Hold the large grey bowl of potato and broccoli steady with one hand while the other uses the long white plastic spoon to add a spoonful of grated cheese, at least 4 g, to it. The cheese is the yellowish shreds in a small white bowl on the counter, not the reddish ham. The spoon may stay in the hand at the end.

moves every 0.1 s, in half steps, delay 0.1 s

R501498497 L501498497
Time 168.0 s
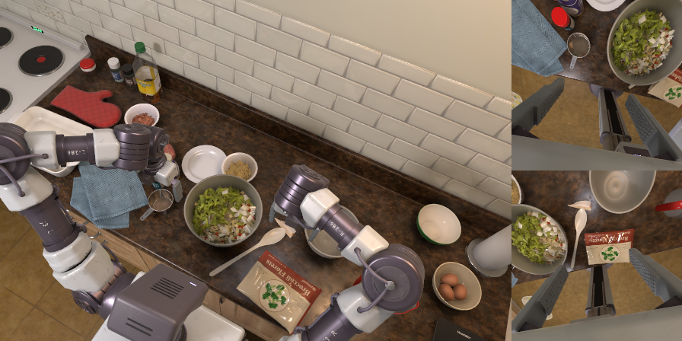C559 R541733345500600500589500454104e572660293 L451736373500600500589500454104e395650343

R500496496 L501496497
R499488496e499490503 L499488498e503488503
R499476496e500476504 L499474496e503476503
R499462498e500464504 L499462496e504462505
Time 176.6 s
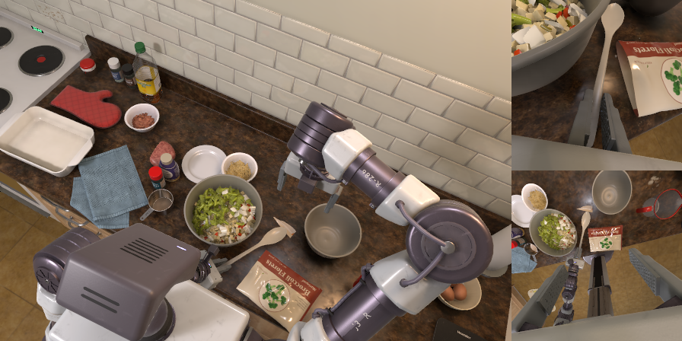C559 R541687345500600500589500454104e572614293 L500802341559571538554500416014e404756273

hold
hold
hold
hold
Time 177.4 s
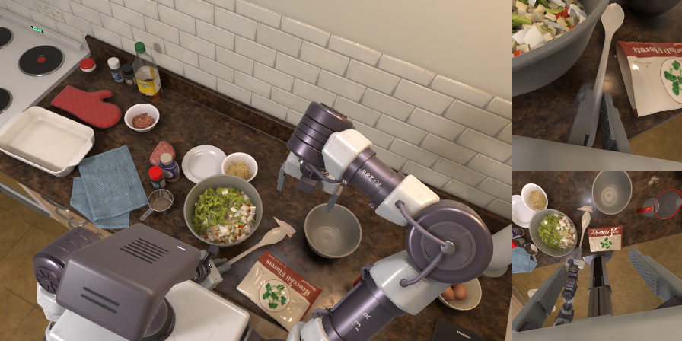C559 R541687345500600500589500454104e572614293 L500802341559571538554500416014e404756273

hold
hold
hold
hold
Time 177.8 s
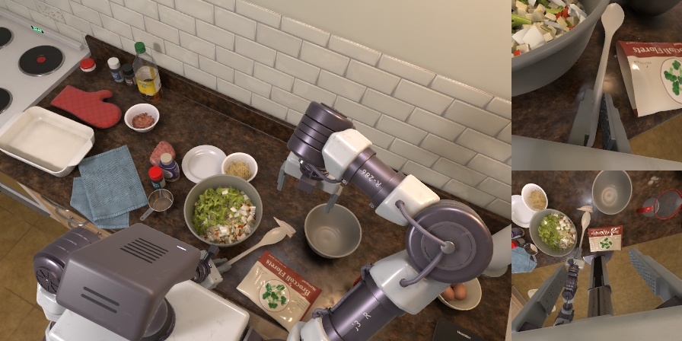C559 R541687345500600500589500454104e572614293 L500802341559571538554500416014e404756273

hold
hold
hold
hold
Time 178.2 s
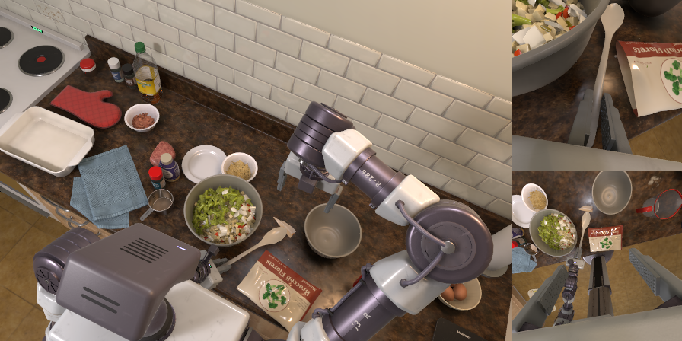C559 R541687345500600500589500454104e572614293 L500802341559571538554500416014e404756273

hold
hold
L490488495501506497500
L478478494503514497500
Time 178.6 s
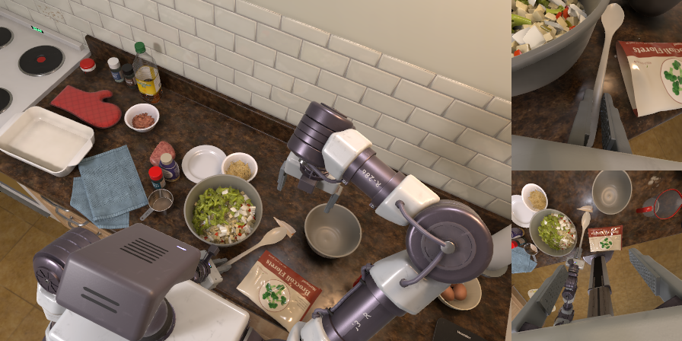C559 R541687345500600500589500454104e572614293 L500802341559571538554500416014e404756273

L467468492504524494500
L457458489504530494500
L446448489503534492500
L441440491503536492500
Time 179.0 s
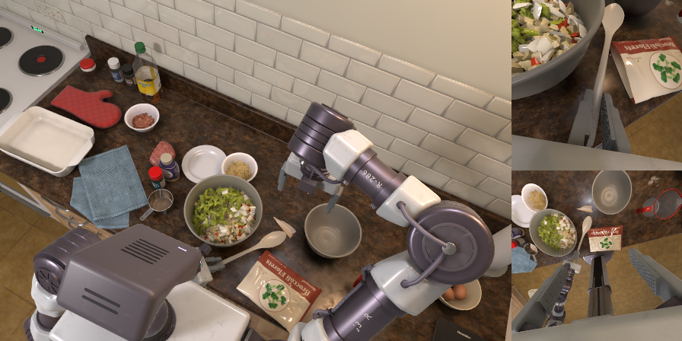C559 R541687345500600500589500454104e572614293 L494796339566568531541501409014e389754285

L435436500500536494500
L435432510499530496500
L443436531496512501500
L457446545495496504500
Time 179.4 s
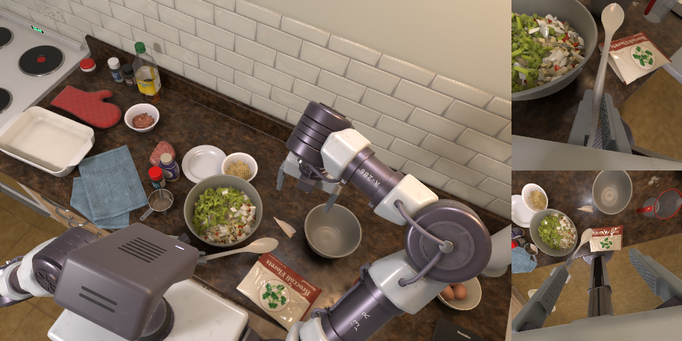C559 R541687345500600500589500454104e572614293 L480782341574565514518500402014e363735317

L470470544495490504500
L480492531495492504500
L491508514
L497514503500498500500
